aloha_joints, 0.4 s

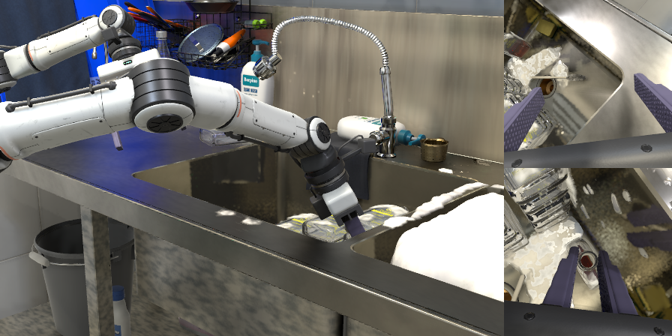R joints -66 133 34 61 -79 48 -127, 629 -562 149, 35 -31 -88, -66 -75 0, 26. L joints 93 8 -68 62 109 -87 105, 505 -96 327, -14 -57 -81, -75 59 -29, 122. Torso joints 130. Camera -326 -1219 646, 68 68 -27, 71 -71 0
[1.626, 0.136, -1.183, 1.084, 1.902, -1.517, 1.830, 0.95, -1.148, 2.320, 0.598, 1.067, -1.383, 0.845, -2.212, 0.20, 0.130]

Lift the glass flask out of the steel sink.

[1.621, 0.141, -1.184, 1.093, 1.900, -1.513, 1.832, 0.95, -1.142, 2.319, 0.584, 1.075, -1.381, 0.835, -2.207, 0.00, 0.139]
